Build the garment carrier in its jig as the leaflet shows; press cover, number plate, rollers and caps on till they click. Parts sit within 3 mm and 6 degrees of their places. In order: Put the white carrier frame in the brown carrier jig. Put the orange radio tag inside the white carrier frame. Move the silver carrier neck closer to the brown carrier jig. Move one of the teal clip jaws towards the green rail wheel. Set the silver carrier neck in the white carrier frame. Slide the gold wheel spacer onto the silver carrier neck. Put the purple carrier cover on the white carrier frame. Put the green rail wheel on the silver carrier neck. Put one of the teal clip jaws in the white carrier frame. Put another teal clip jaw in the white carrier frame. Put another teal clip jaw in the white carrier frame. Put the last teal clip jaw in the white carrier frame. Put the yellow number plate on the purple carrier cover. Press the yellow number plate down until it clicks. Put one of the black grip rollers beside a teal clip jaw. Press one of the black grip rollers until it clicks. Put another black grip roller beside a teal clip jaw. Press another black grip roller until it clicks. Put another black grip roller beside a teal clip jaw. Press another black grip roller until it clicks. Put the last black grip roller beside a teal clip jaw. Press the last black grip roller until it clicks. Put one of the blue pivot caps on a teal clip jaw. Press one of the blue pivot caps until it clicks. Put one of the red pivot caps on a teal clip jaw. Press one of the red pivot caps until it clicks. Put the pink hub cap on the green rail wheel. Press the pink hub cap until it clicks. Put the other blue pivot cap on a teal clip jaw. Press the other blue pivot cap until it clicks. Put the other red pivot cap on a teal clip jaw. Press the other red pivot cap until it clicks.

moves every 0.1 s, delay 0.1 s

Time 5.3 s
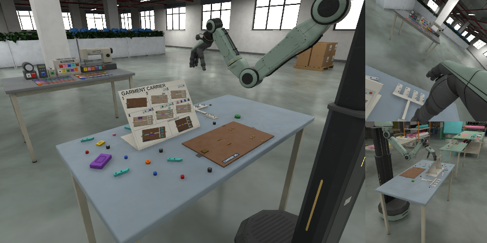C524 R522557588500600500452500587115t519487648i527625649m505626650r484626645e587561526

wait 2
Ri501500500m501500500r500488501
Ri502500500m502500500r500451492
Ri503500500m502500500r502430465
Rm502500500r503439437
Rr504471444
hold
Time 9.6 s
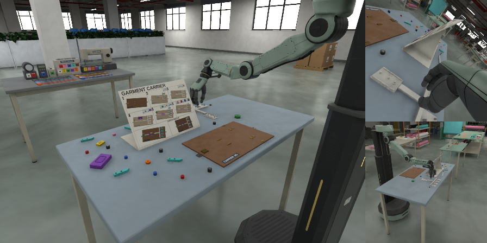C524 R527620604503600503423504436029t519532649i531580650m508580650r487548580e593557554

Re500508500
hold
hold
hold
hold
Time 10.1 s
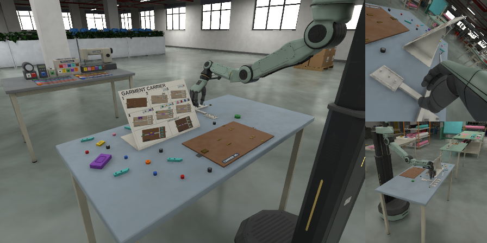C524 R527622604503600503423504436029t519532649i531580650m508580650r487548580e593562554

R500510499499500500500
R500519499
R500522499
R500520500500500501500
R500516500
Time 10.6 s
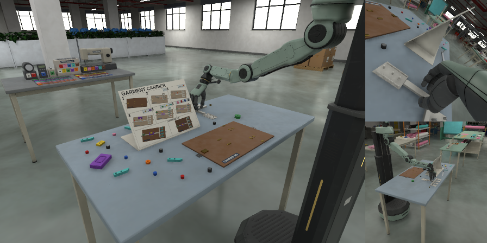C524 R527630603503600502423503436029t519532649i531580650m508580650r487548580e592560555

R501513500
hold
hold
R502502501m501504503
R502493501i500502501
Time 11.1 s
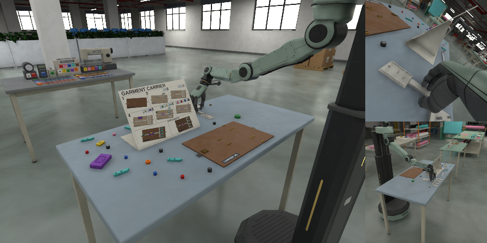C524 R526631603501600502423502436027t519532649i531579650m508578648r487548580e592559555

R501487500
R500484499
R500490499m499499499
Ri500499499
hold
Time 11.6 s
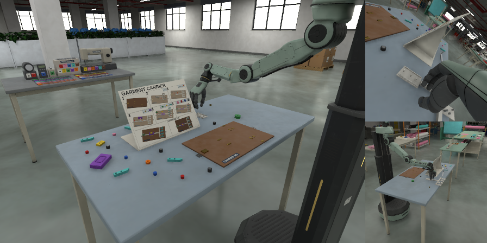C524 R527625603502600502423503436030t519532649i531581650m508581650r487548580e593561554

R500500501
R502499500
R510495502500502500500
R521492505500504500500
R535494508500506500500
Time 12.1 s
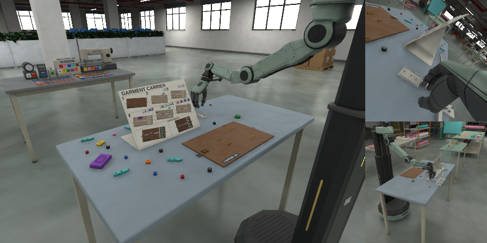C524 R530624604502600502422503438029t519532648i531580649m508581650r487548580e594563554

R546496511500508500500
R551496512499509500500
R552495512499509499500
R552497512500509499500
R549499512500509499500
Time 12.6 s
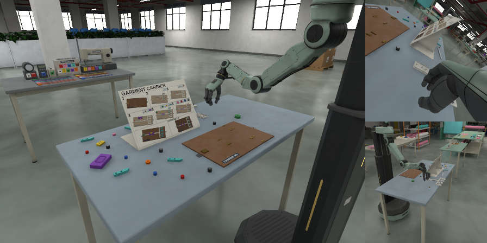C524 R556621610502600502413503451029t519532648i531580649m508581650r487548580e610576551

R540501510499507499500
R528501507499505499500
R514501504
R504501501
hold
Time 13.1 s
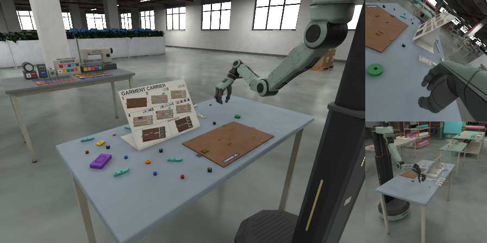C524 R572621614503600501408503460029t519532648i531580649m508581650r487548580e620580550

hold
B501500501
B505500507
B513500519
B522501533
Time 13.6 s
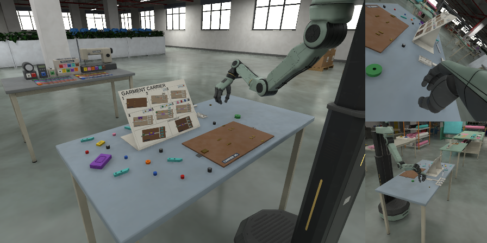C524 R569621614503600501409503458029t519532648i531580649m508581650r487548580e619580551

R497502501 B530501545
B535502551
R498501500 B537502555
B537502554
B534502550
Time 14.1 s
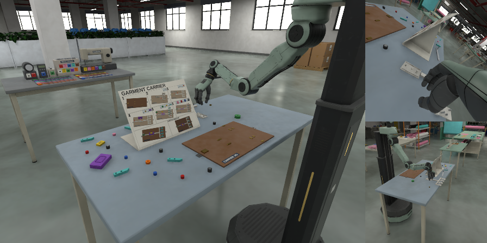C524 R531622611503600501418503442029t519532648i531580649m508581650r487548580e595580558

B530501544
R501499500 B523501533
B514501521
hold
R503498500
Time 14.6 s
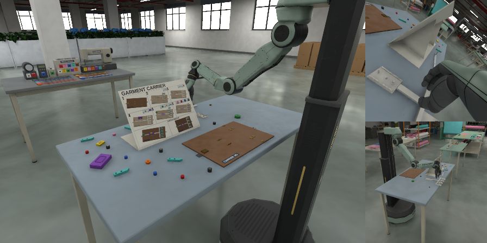C524 R506622606504600502427504432029t519532648i531580649m508581650r487548580e573580561

hold
R501500500
hold
hold
hold
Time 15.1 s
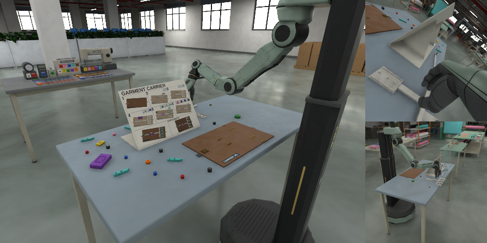C524 R507621606503600502426503432029t519532648i531580649m508581650r487548580e574580561

hold
hold
hold
R501507501 B500500500
R503514502501501500500
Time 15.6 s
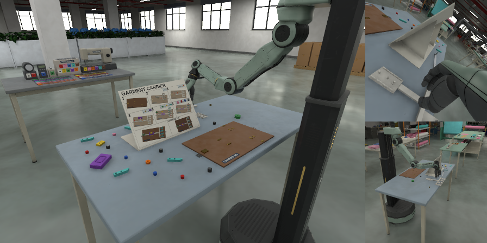C524 R507622606503600502427503432029t519532648i531580649m508581650r487548580e574580561

R503522502
R501526501
R500521500
R500512499
hold
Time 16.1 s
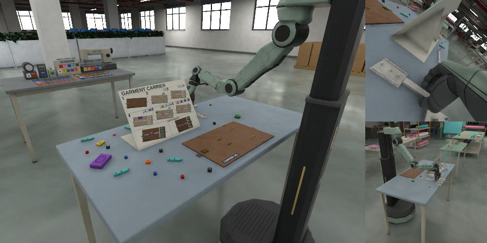C524 R508633606503600502426504433029t519532648i531580649m508581650r487548580e575582560

R500501500
Ri500500501
hold
Rt500501500m500499500
R500501500t500504500i500497500m500496500
Ri500495500
Rt500504500i500494500m500496500
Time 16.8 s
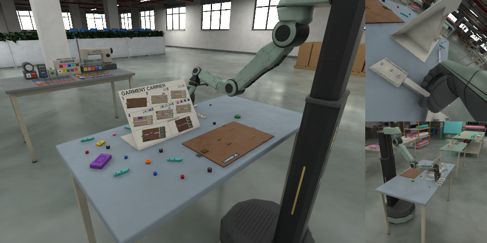C524 R508633606503600502426504433027t519533649i531579650m508579650r487548580e575582560

Rt500504500i500494500m500496500
Ri500494500m500496500
Rt500504500i500494500m500496500
Rt500499500i500499499m500495500
R500502500500500500500
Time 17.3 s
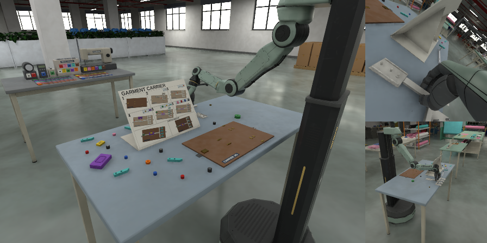C524 R508633606503600502426504433016t520538649i531572651m508573650r487548580e575582559

Rt500505499i499495499m500499500
Rt501514496i499492498m500498498r500500497
Rt502521494i498490498m500495497r500500496
R501500500t502521493i498489496m500493496
R501494500i498490497m500492496r500500496
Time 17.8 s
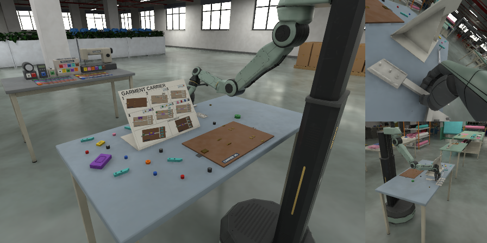C524 R508633606502600502426503433013t519538648i531570650m508572650r487548577e575582559

R500487500t503519494
R500477500r500500497
R500471500i498489496r500501497
R500475500
R500482500r500501497
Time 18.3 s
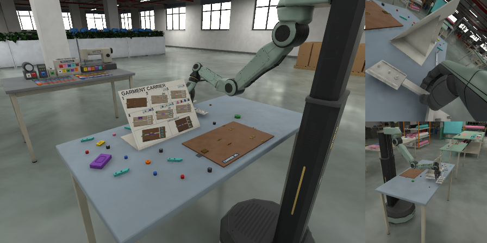C524 R508624606502600503426504433012t519539648i531570650m509572649r487549572e575582560

R499490500
Rr500501497
R500500500
hold
Rr499502499
B497500495
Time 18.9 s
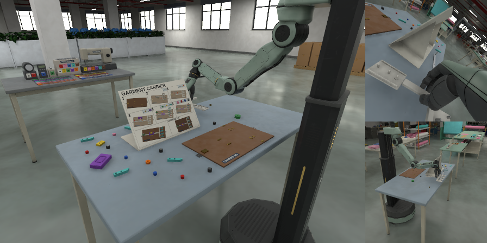C524 R508619606503600502426504433012t519539648i532570650m509572649r487550568e574580561

B492500487
B487500478
R503498500 B482500470
B477501463
B473501456
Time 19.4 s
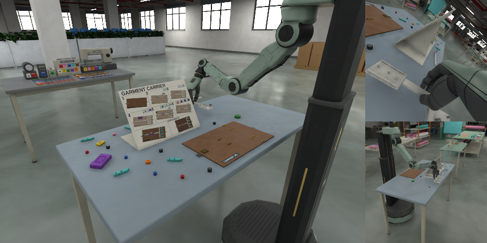C524 R520620610503600502422504438012t519539648i532570650m509572649r486552567e583580561

B469501451
Rt504519494m499491496 B466502445
R501499500 B464502440
B463502438
B462502437
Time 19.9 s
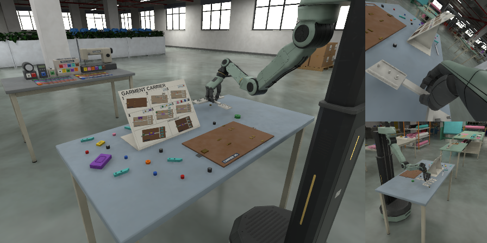C524 R559620617503600501411504455012t519539648i532570650m508572649r486552567e610580556

R499500499500501500500 B462502436
B462502438
B464502440
B466502444
B469502449
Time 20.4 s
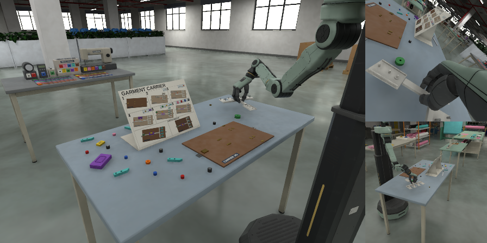C524 R606619615503600501402503479012t519539648i532570650m508572649r486552567e641581543

B473501456
B478501463
B482501470
R499500501 B487501477
B492501487
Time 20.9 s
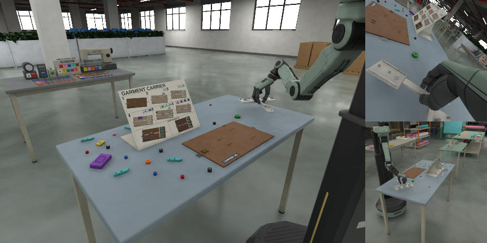C524 R637619607503600500400503495012t519539648i532570650m508571649r486552567e660581530

R498500501500499500500 B497501494
hold
hold
hold
hold
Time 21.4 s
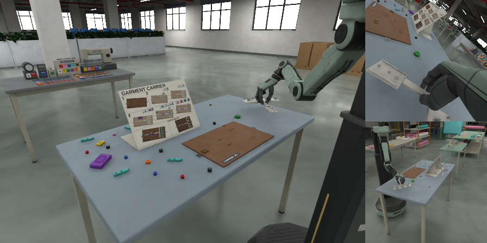C524 R640620605503600500400503496012t519539648i532570650m508571649r486552567e662580528

hold
hold
R499500499 B500500500
R493500490500503500500
R486500480500505500500
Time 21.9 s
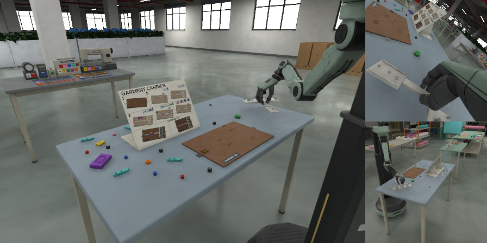C524 R641620605503600500400503497012t519539648i532570650m508571649r486552567e662581528

R479500471500507500500t505519494i498490497
R475500465500510500500
R471501460500511500500
R470501457500511500500
R469501456500511500500
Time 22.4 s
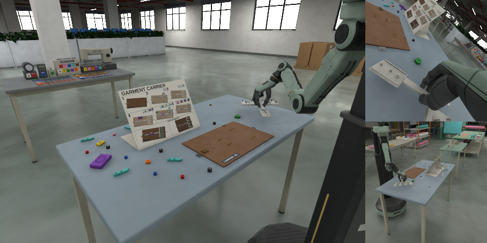C524 R629620589504600500401504512013t521539648i532571651m508571649r486552567e656594511

R469501456499511501500
R469501456499512501500
R469501457499512500500
R469500456500511500500
R469500456500511501500
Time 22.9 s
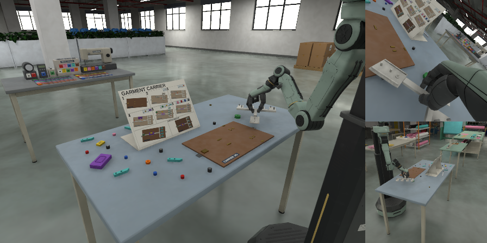C524 R611620564504600499406504535013t521539648i532571651m508571649r486552567e651606486

R469501457499511501500
R469501457499511500500
R470500458500511500500
R470500459500511501500t502519494
R472501461500510501500
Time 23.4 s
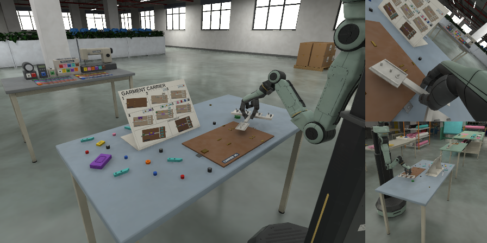C524 R594621540504600499416504554012t521539648i532571651m508571649r486552567e652610464

R474501463500510501500
R475501465499509501500
R476503466499509500500
R477506467499509500500
R480510471500507501500
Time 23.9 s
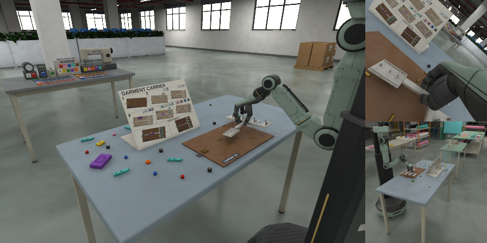C524 R579622519503600498428504570012t520539648i532570651m508571649r486552567e657610455

R486516480500505501500
R492515489
R497508496
R500502500499500500500
hold
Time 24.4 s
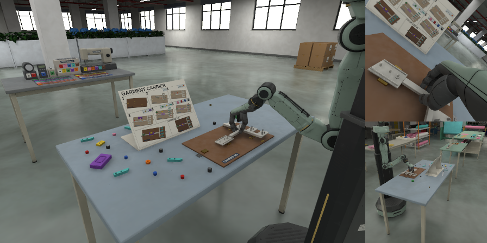C524 R573628510502600498434503575012t520539648i532570651m508571649r486552567e661610453

R500499500
R501500500500500502500
R503502502501501504500
R503502503501502505500
R502501502
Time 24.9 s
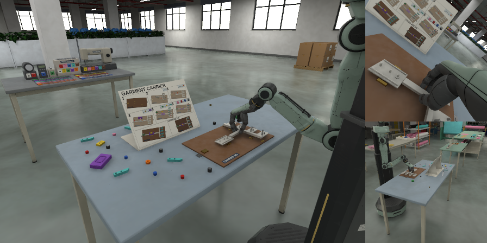C524 R573629510500600498435501576012t520539648i532570651m508571649r486552567e663610452

hold
hold
hold
hold
R500501500
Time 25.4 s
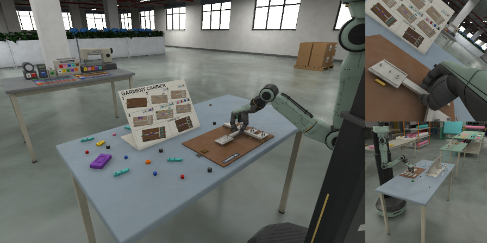C524 R573629511497600498435499576012t520539648i532570651m508571649r486552567e664610451

R499503500
R499504499
R500504499
R501504500
R500503501
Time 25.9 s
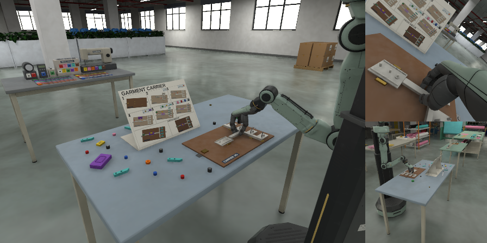C524 R573631510497600498435500576012t520539648i532570651m508571649r486552567e665610451

hold
R500501500
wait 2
R500501500500499500500t501511497i499494498m499496498
Rt500501500i500499500m500499500
R500500500t500499500i500501500m500501500
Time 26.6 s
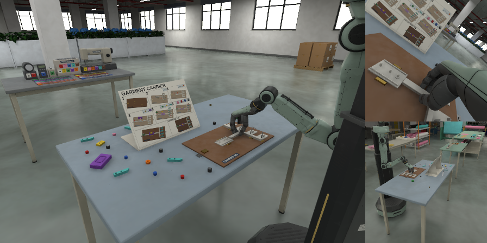C524 R573631511497600498435499576013t520539648i532571651m508571649r486552567e665609450

hold
Rt500500499i500501500m500501500
Rt500499500i500501500m500501500
Rt500496500i500505500m500505500
R500499500t500493500i500511499m500507500r500498505
R500492500t500494500i499511499r501497508
R500482500t500498500i499505499r501497508
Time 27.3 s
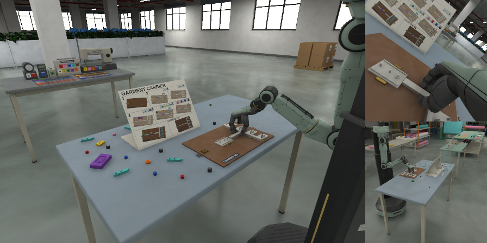C524 R573631510497600498435499576027t520532649i532579650m508578649r486551570e665610450

R500471500501500499500t500501500i499500500r500499506
R500466500501500498500i500498500r500499505
R499473500501500498500
R499485500501500498500i500499500
R500493500
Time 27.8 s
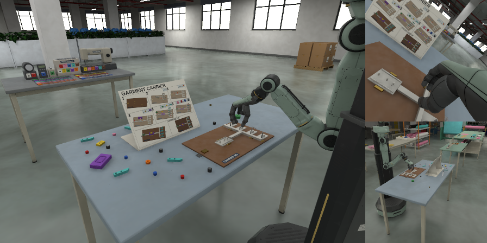C524 R573617511499600500435499576029t520532648i531581650m508580650r487548579e658610455

R500498500500500499500
R500500500
hold
hold
Rt499496501i499507502m499496498
Rt499482503i497521503m498482484
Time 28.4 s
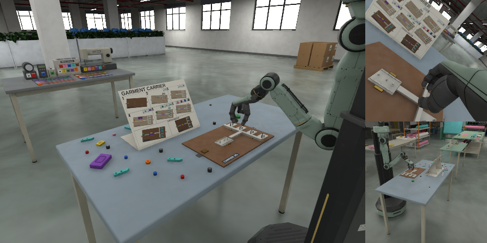C524 R573616511500600500435500576029t520532649i531580650m508580650r487548579e656610456

Rt499467501i494534501m499475464
Rt500462498i491535497m500477452
Rt501472496i493524495m501490462
Ri495511497m501499478
Rm501501490
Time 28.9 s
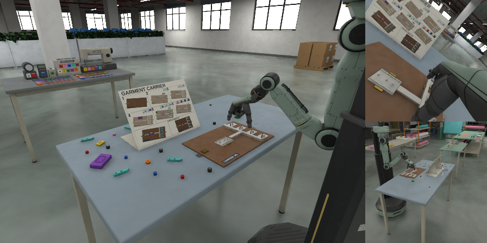C524 R573616511500600500435500576077t519490648i521623649m507552597r487548579e656610456

Ri499501500m500501495
Rt500499500m500500497
R495500497t499508501i499492501
R484501491500499500500t500512501i500489501
R471503484500498500500t500514501i500489501
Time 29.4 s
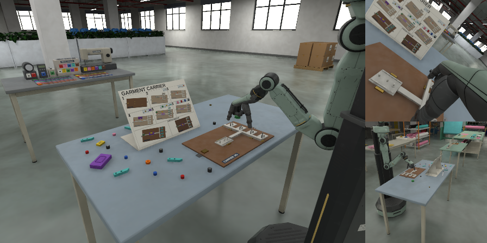C524 R571616509500600500435500576075t519491648i520619650m508553590r487548579e655610456

R457504477500496500500t500512500i500493499
R449505473500495501500t500511500i500493499
R447505471500496501500t500510499i500491500
R448504471500496501500t500510492i499490496
R448503471500495501500t502512484i500489490
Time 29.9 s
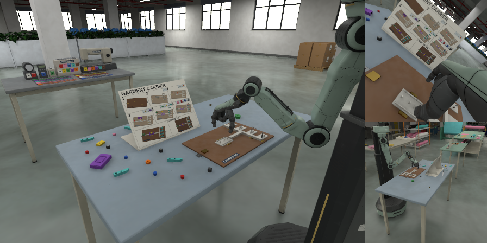C524 R546618496500600501430500571049t520510648i520605650m508553590r487548579e642609460

R447504471500495501500t502510483i501490485
R447504471500495502500t502506488i503491485
R447503472500496502500t501505494i502491490
R447503472500496501500t501507498i502491496
R447503471500495501500t500504499i500497499
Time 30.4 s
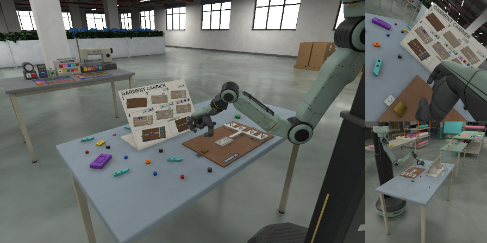C524 R517620480499600502424499565027t522524629i522587631m508553590r487548579e622604459

R447503471500495502500t500504500i501497500
R448503472500495502500t499501501
R448502472500496502500t500499499i501494498m500500499r500500499
R448502473500496502500t500499500i500499500m500499500r500500501
R451502474500496502500t501503499i500499500m500500501
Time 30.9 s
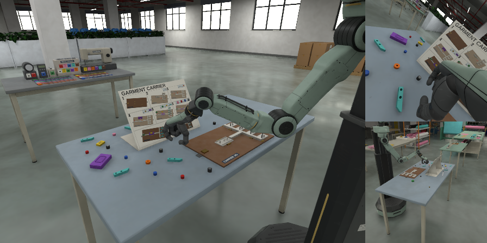C524 R488622463499600502419498558020t522528629i523581630m508553589r487548579e600594454

R455502476500496502500t500503499i500499500m501500500r500501500
R462506479500496502500t501507498i501493498m500500497r500500497
R467509483500497502500t500502500i499500500m500500499r500500499
R470512485500498502500i500502501m500500501r500500501
R477517490499498501500i499504501m500500502r500500502
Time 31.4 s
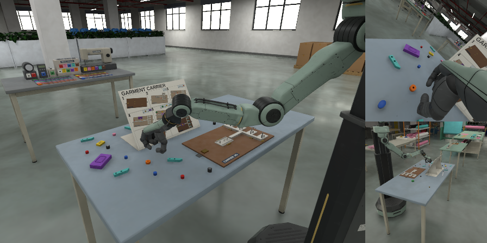C524 R466626451498600503415497553013t523533628i523578630m508552588r487548578e582578448

R487522495
R495516499
R499506500500500502500
hold
hold
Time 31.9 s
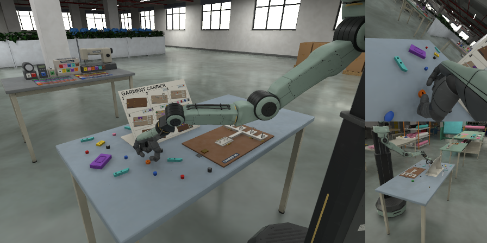C524 R460633448497600502414496551015t523532628i523581630m508552590r487548580e576571446

hold
hold
R500500501
R500499502
hold
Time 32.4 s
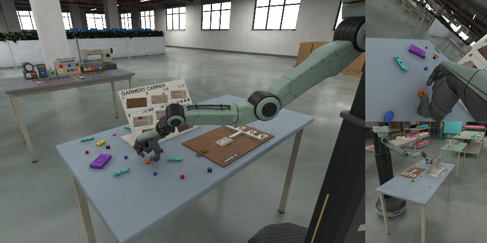C524 R460633449496600502414496551015t523532628i523581630m508552590r487548580e576572446

hold
R500500500
hold
R500503499
R500511499
R500515499
R500512499
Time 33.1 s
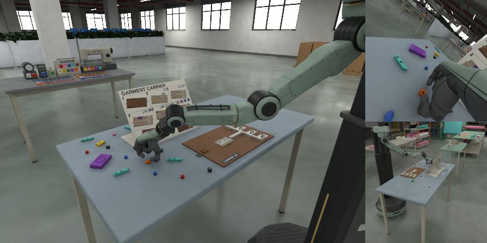C524 R460635449496600502414496551015t523532628i523581630m508552590r487548580e576571446

R500507499
hold
R501501500
hold
Rt500499501
Rt500502501i501497500
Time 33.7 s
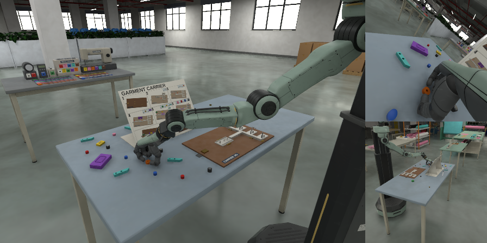C524 R460639448496600502414496551015t522532628i523581630m508552590r487548580e575570446

Rt500504500i501495500
Rt500504500
Ri500495500
Ri500495500
Rt500502501
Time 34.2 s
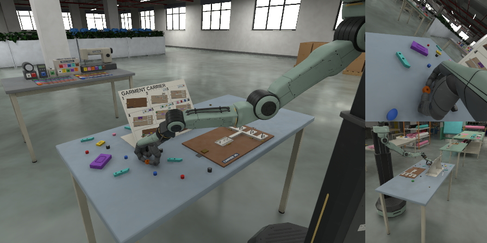C524 R460639448496600502414496551008t522536628i524575630m508552590r487548580e575570446

Rt500498500i500500499
Rt500500499i500499499m500500498r500500498
Rt500503498i501496498m500499496r500500496
hold
R501494501t500504499m500500496r500500496
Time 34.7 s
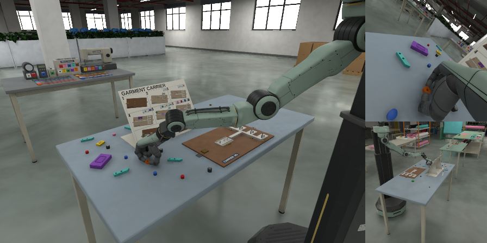C524 R460639448496600502414496551007t522537627i524573630m508552587r487548577e575570446

R504482502t500504500i500496499m500500496r500500497
R511476505m500500496r500500497
R520481510500501500500t500504499i500495499m500500496r500501497
R527487514i501495498m500500496r500501497
R528489515500501499500
